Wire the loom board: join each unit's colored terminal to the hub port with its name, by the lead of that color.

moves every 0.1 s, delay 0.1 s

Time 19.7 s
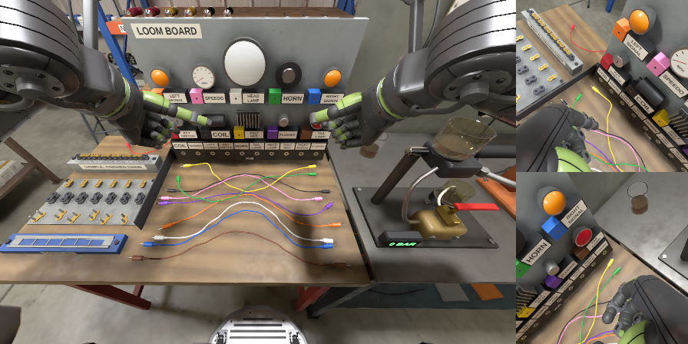C547 R527554331426558534567556549011t518528606i517565607m506544574r490540566l479539560e614537286 L465554332566565538574451454071t515512623i515395624m506456574r490460566l479461560e386546291 E500547

R499499499 L485518512500498501500t500487501i500513500
L482524515499496502500t500491496i500511492
L478531517497493505500t500491492i500511487
L475536519496491507500t500490486i501511484
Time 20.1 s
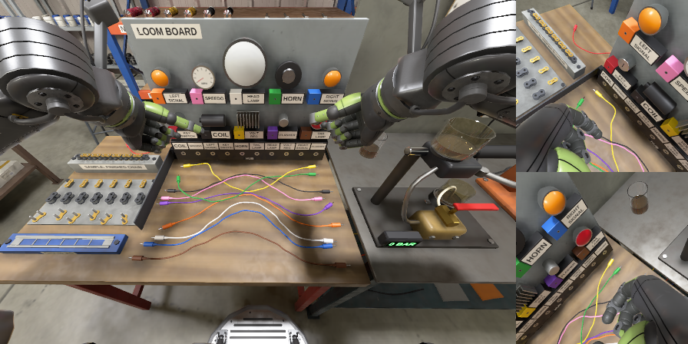C547 R527554331426558534567556549011t518528606i517565607m506544574r490540566l479539560e614537286 L458564338563567540577453458045t515495623i515415621m506456574r490460566l479461560e382551287 E500547

L475538520496489508500t501490485i501510489
L474540519496487510500t501488489i501510495
L475540519496486511500t501488495i501510499
L476540519495485510500t501490499i501505500
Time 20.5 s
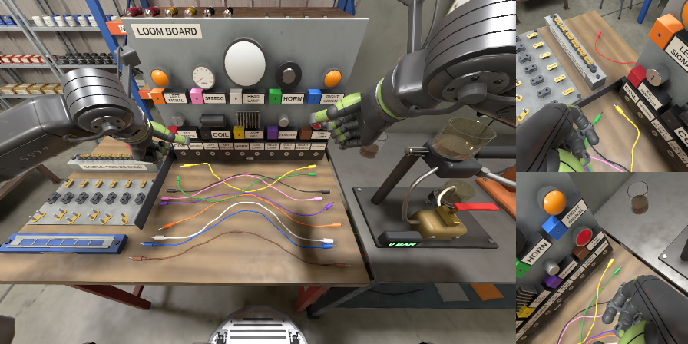C547 R527554331426558534567556549011t518528606i517565607m506544574r490540566l479539560e614537286 L446582347546577544589462475024t516481607i517428608m506456574r490460566l479461560e383556287 E500547

L479539518495485510500t501492500i501505500
L481537516495485511500t500501499i501504499r500500499l500500499e514508515
L484535513495485511500t500503500i500502500r500499500e515501516
L486533511495485511500t500500499e519496519
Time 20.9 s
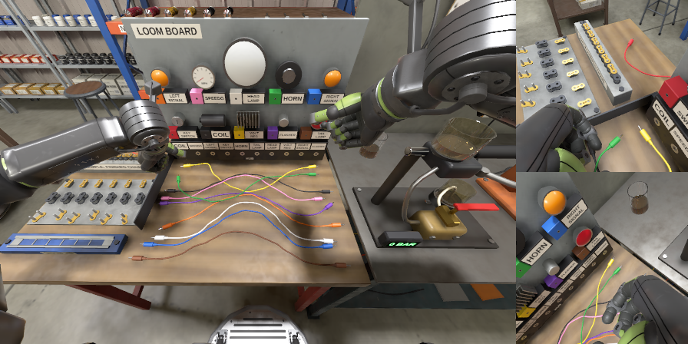C547 R527554331426558534567556549011t518528606i517565607m506544574r490540566l479539560e614537286 L436599355523586545597475498014t517474606i518435607m506456574r490460566l478461559e388559293 E500547

L489531510495485511500t500497500e521494520
L491530508495486511500t500498499i500502499e524494521
L493527507495486510500t500493498i501508497m500500498r500500498l501500499e527497521
L495526505495487509500t500498500i500502500m500501500r500501500l501500500e527501519
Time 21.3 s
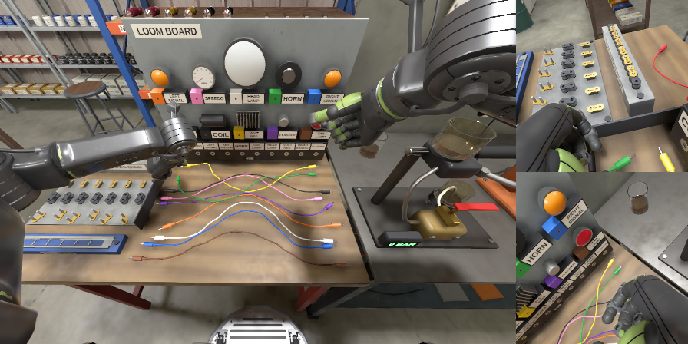C547 R527554331426558534567556549011t518528606i517565607m506544574r490540566l479539560e614537286 L430613359499591541598492520012t517473606i518436607m506456574r490459566l478461559e398557301 E500547

L496528503497493506500t500500501i499497501m500500501l500500501e521499514
L496529501i499495502r500500501l500500501e511502507
L497523500
L499517499
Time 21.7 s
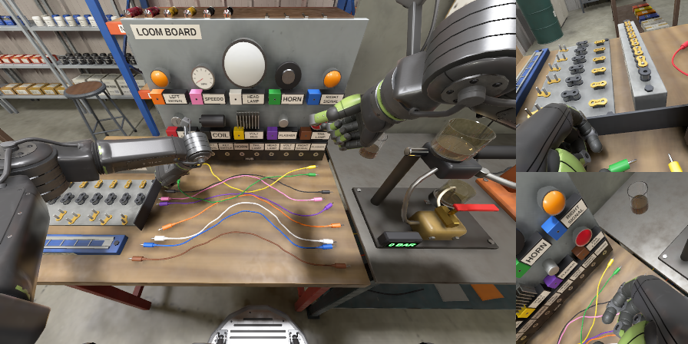C547 R527554331426558534567556549011t518528606i517565607m506544574r490540566l479539560e614537286 L428626360488592537596500529011t517471606i517435608m506456574r490460566l479461559e403559305 E500547

L500508499
hold
L500499500500499500500
hold
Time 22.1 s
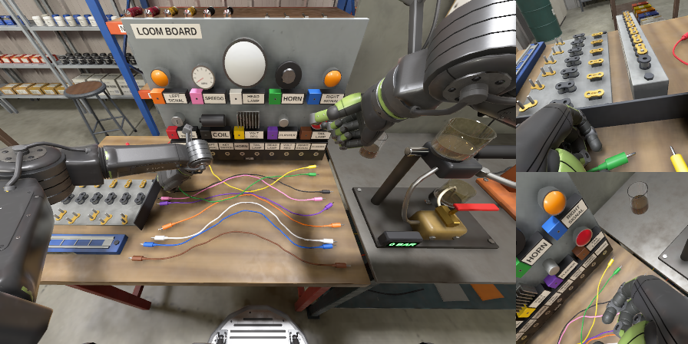C547 R527554331426558534567556549011t518528606i517565607m506544574r490540566l479539560e614537286 L428629361489592537596500529011t517472606i517434608m506456574r490460566l479461559e404560305 E500547

hold
hold
L498500500500501500500
L496501501
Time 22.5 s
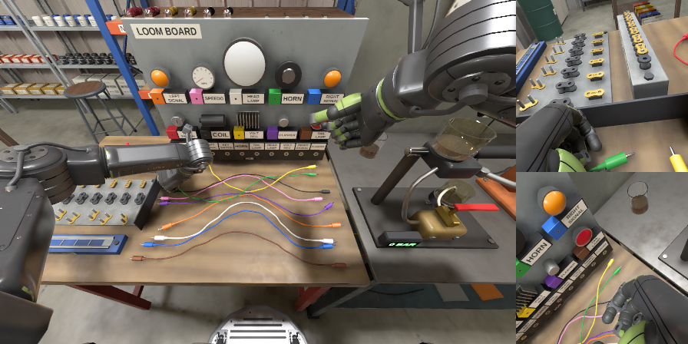C547 R527554331426558534567556549011t518528606i517565607m506544574r490540566l479539560e614537286 L428629361488592537596500529011t517472606i517434608m506456574r490460566l479461559e404560305 E500547

L496501502500501500500
L497501503
L497501503501502500500
L497502502
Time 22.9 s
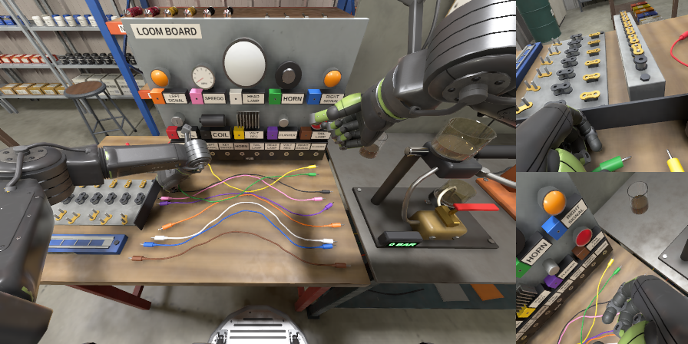C547 R527554331426558534567556549011t518528606i517565607m506544574r490540566l479539560e614537286 L426630362489592537596500528011t517472606i517434608m506456574r490460566l479461559e404560305 E500547

L497503501
L500499499
L499497499
hold
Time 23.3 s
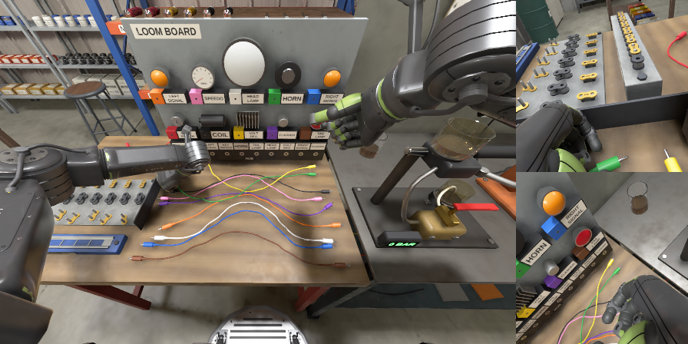C547 R527554331426558534567556549011t518528606i517565607m506544574r490540566l479539560e614537286 L426631363489592538596500527011t517472606i517435608m506456574r490460566l479461559e404560305 E500547

hold
L499499499
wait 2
L498495499
L498491499
L500490496i500499500
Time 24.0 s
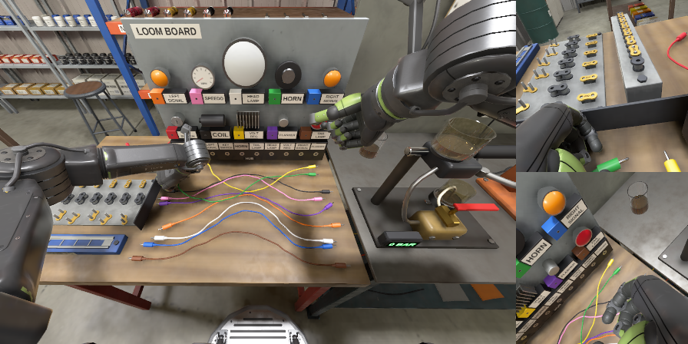C547 R527554331426558534567556549011t518528606i517565607m506544574r490540566l479539560e614537286 L425629363489592538596500527011t517472606i517435608m506456574r490460566l479461559e403560304 E500547

L501493493499501499500
L503499492
L503504494
L502504496
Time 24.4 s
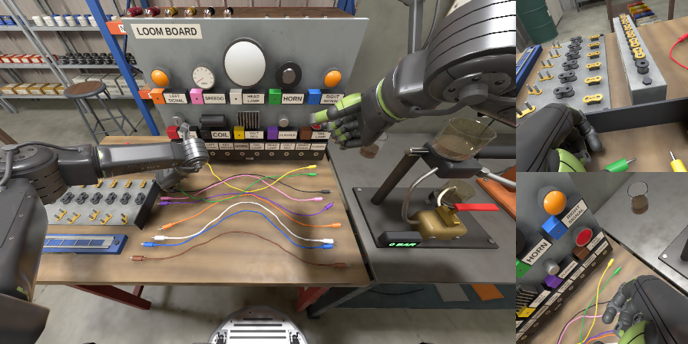C547 R527554331426558534567556549011t518528606i517565607m506544574r490540566l479539560e614537286 L427629360490592537596500526011t517472606i518434608m506456574r490460566l479461559e402559304 E500547

hold
hold
L502496500501500497500t500504500i500497500
L505492501501500493500t498516504i498485503
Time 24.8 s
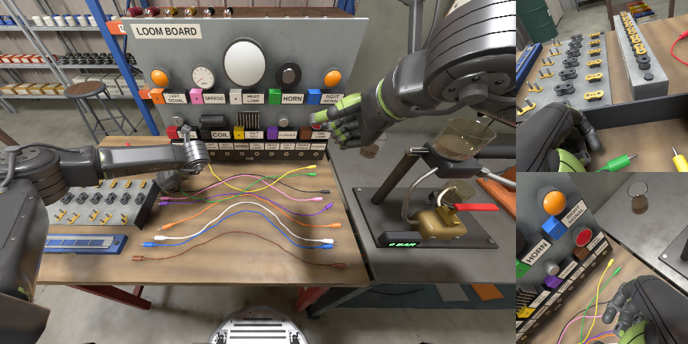C547 R527554331426558534567556549011t518528606i517565607m506544574r490540566l479539560e614537286 L427629360492592538596498526013t517472606i518434608m506456574r490460566l479461559e402559304 E500547

L507490501500500491500t498516511i498481514
L507490501500500492500t497517513
L507491501500500492500i500494507
L506491501500501492500t500505504i500497502
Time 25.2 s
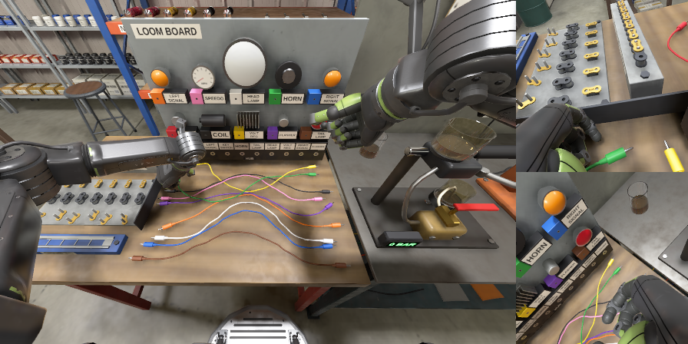C547 R527554331426558534567556549011t518528606i517565607m506544574r490540566l479539560e614537286 L431625361503593538595486527043t514493620i515414622m506456574r490460566l479461559e399558302 E500547

L504494500t500501501
hold
Lt501501500
Lt501501500
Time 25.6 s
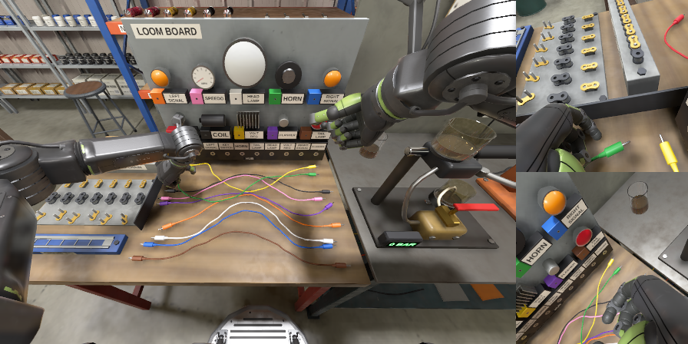C547 R527554331426558534567556549011t518528606i517565607m506544574r490540566l479539560e614537286 L432624361507592537595482526045t515494621i515412622m506456574r490460566l479461559e399557302 E500547

hold
L500500501
L500500504
L500501505t499500501
L500501504
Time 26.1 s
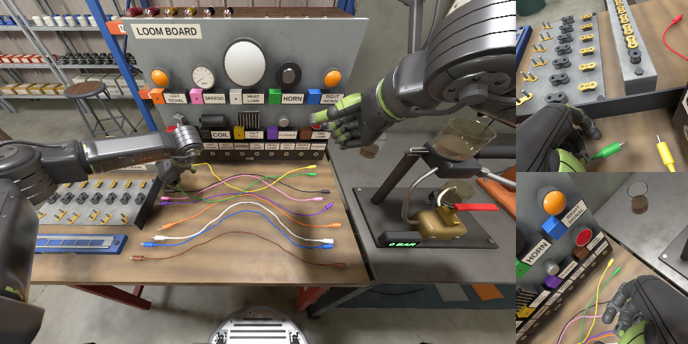C547 R527554331426558534567556549011t518528606i517565607m506544574r490540566l479539560e614537286 L432624363507592538595482526045t515495621i515412622m506456574r490460566l479461559e399558302 E500547

L500502503t499500500
L500503501
L500504499
L499504499
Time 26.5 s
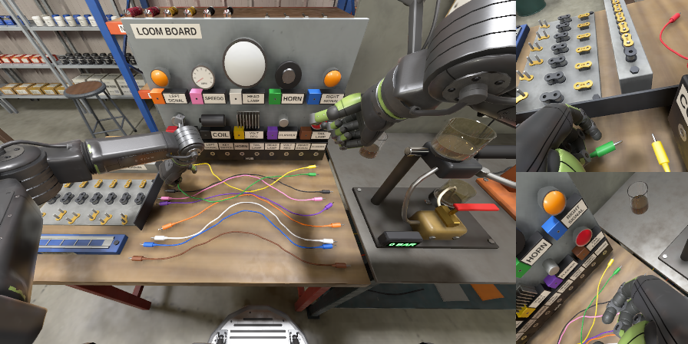C547 R527554331426558534567556549011t518528606i517565607m506544574r490540566l479539560e614537286 L432626364507592537595482526045t514494621i515412622m506456574r490460566l479461559e400558303 E500547

L499504499t501500500
L500503499
L500503499
L500504499
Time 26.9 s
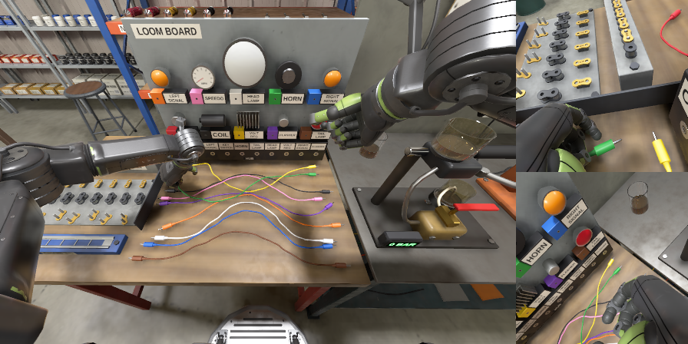C547 R527554331426558534567556549011t518528606i517565607m506544574r490540566l479539560e614537286 L432628364507592538595482526045t515494621i515412622m506456574r490460566l479461559e400559303 E500547

L500504499
L500504499
L500506499500500499500
L500499500500500500500
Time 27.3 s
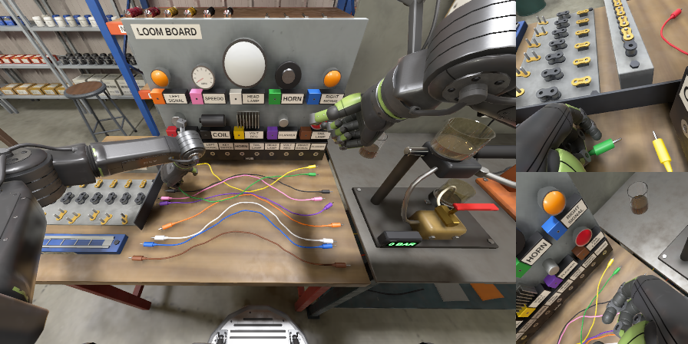C547 R527554331426558534567556549011t518528606i517565607m506544574r490540566l479539560e614537286 L432629364506592538595483526045t515494621i516413622m506456574r490460566l479461559e401560304 E500547

L500499500500500499500i499499500
Lt498500500
Lt499500500
Lt499500500
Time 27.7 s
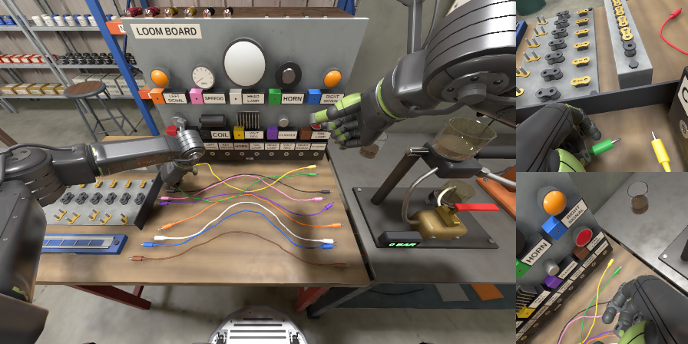C547 R527554331426558534567556549011t518528606i517565607m506544574r490540566l479539560e614537286 L432629364507592538595482526045t514494621i515412622m506456574r490460566l479461559e401560303 E500547

hold
hold
L500500498500500499500
L501499497
L506500499
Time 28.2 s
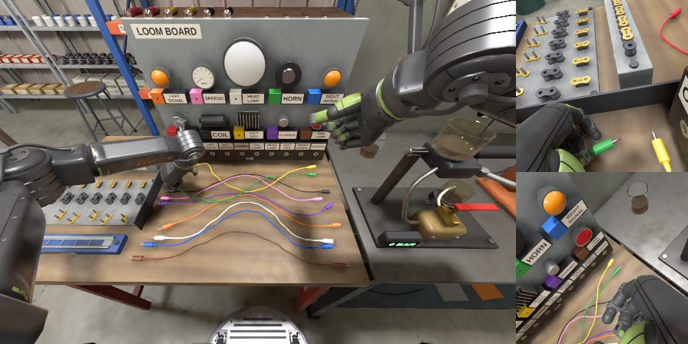C547 R527554331426558534567556549011t518528606i517565607m506544574r490540566l479539560e614537286 L432629364507592538595482526045t514494621i515412622m506456574r490460566l479461559e400560303 E500547

L510500501
L504500500
L493500498500500499500
L485500497
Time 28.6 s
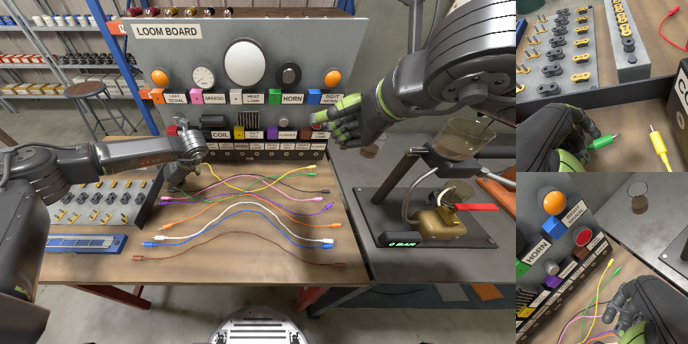C547 R527554331426558534567556549011t518528606i517565607m506544574r490540566l479539560e614537286 L434629364507592538595482526045t514494621i515412622m506456574r490460566l479461559e401560303 E500547

L483500497
L489500497
L496500498
Li500497501
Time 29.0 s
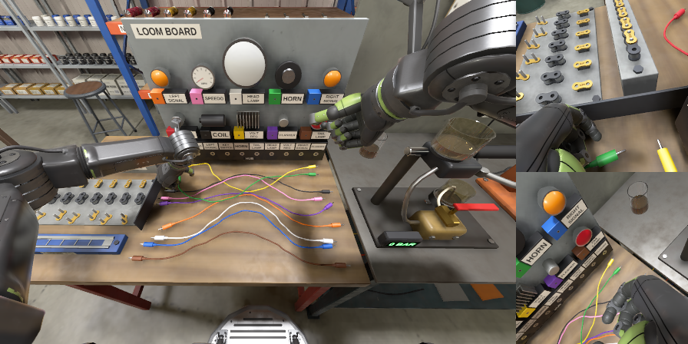C547 R527554331426558534567556549011t518528606i517565607m506544574r490540566l479539560e614537286 L429629363508592538595481526044t514494621i515414622m506456574r490460566l479461559e398560301 E500547

hold
L499499499t501499498i500500496
L500498500t502491491i501510485
L501495500t502488486
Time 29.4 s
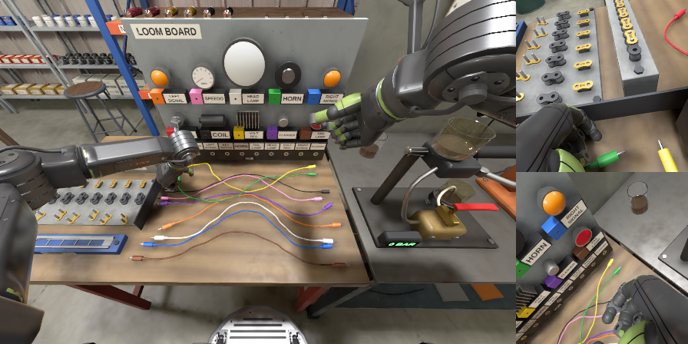C547 R527554331426558534567556549011t518528606i517565607m506544574r490540566l479539560e614537286 L429629363508592537595481526043t515493620i515415620m506456574r490460566l479461559e398559301 E500547

L502492500t501489488i501509491
L502492499t501492493i501508498
L502495498500500502500t501492498i501505500
L502499497500501504500t501491500i501505500
